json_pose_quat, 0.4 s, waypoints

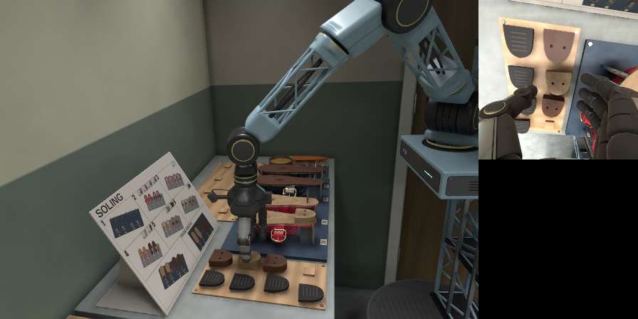R 684 310 66, 0 0 -100, -8 -100 0, 79, tips 0 -52 176, 30 49 178, 0 50 178, -30 50 178. Camera 593 1146 604, 12 -94 -33, -99 -10 -6
{"arm": {"position": [0.684, 0.310, 0.066], "rotation": [0.002, 0.999, -0.038, 0.000], "gripper": 0.079, "thumb": [0.000, -0.052, 0.176], "index": [0.030, 0.049, 0.178], "middle": [0.000, 0.050, 0.178], "ring": [-0.030, 0.050, 0.178]}}

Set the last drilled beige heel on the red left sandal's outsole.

{"arm": {"position": [0.684, 0.311, 0.050], "gripper": 0.066, "thumb": [0.000, -0.045, 0.176], "index": [0.030, 0.042, 0.178], "middle": [0.000, 0.043, 0.178], "ring": [-0.030, 0.043, 0.178]}}
